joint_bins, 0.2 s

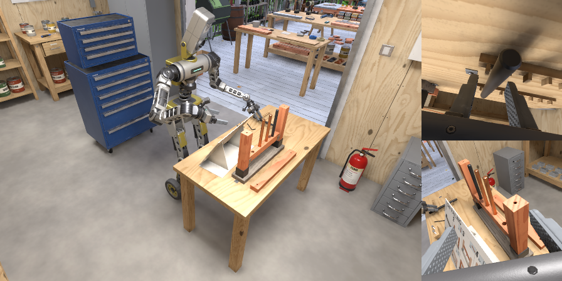R joints 45 45 -11 83 -78 82 -48, 547 -255 1145, 39 83 -40, 91 -42 0, 100. L joints -23 26 24 85 -113 33 -46, 359 486 736, 74 1 -67, -1 100 0, 38. Torso joints 467. Base. Camera 1294 -1167 1860, -54 60 -59, 73 68 2

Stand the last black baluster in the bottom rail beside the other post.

128 128 128 128 128 128 128 232 137 129 123 117 130 125 123 87 128 128 128 128
